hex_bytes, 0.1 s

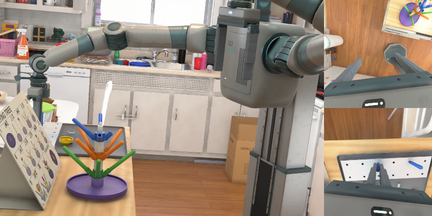R -472 565 2006, 0 100 1, 9 -1 100, 12. L 202 176 1314, 0 100 0, -42 0 91, 128. Camera 1519, 2 22 98, 100 -9 0

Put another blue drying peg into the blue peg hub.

7C97E47A1800800800FF4800800800800800800000
